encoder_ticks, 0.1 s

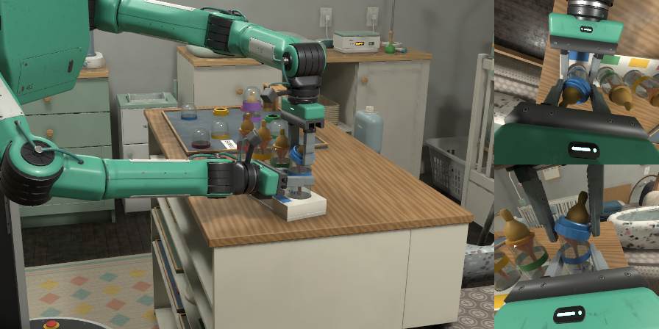R joints 50 22 -74 77 -51 -3 -74, 744 44 917, 66 74 -14, 75 -66 1, 49. L joints 81 8 -85 54 -99 88 -90, 743 38 968, 0 0 -100, -70 71 0, 52. Torso joints 691. Base. Camera 1116 -1316 1385, -33 90 -30, 94 35 1
2622,2303,1211,2920,1465,2012,1206,49,2974,2142,1085,2663,916,3050,1026,52,691,0,0,2048

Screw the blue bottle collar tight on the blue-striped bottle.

2620,2302,1216,2916,1466,2015,1208,40,2976,2146,1077,2666,923,3047,833,42,691,0,0,2048
